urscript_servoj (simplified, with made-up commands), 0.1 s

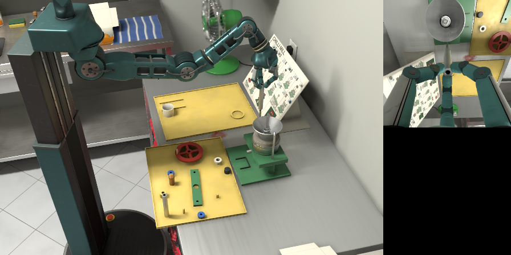R joints -18 72 56 -20 -92 -156, 685 160 345, 0 -1 -100, -98 21 0, 11, tips 0 -13 152, 13 7 152, -12 7 152. Torso joints 733. Base. Camera 651 -1309 1356, -13 75 -64, 99 13 -4
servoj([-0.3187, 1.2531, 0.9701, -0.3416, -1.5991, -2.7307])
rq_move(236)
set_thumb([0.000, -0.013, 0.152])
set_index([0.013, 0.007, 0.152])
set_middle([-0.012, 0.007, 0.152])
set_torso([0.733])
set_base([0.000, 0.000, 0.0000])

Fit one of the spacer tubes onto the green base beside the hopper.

servoj([-0.3188, 1.2403, 0.9748, -0.3417, -1.5917, -2.7281])
rq_move(255)
set_thumb([0.001, 0.001, 0.145])
set_index([-0.007, -0.004, 0.139])
set_middle([0.008, -0.001, 0.140])
set_base([0.000, 0.000, -0.0002])
